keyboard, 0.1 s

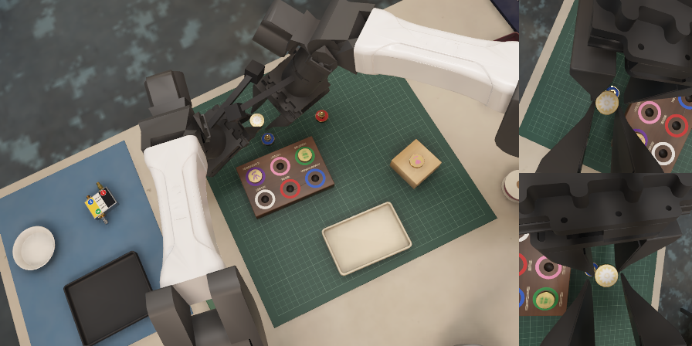R -79 754 355, -38 92 5, -63 -30 72, 34. L -98 756 345, 28 89 36, 60 13 -79, 24. Camera 853, -11 94 32, 99 11 0

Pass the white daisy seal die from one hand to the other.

R> x13 L> x1
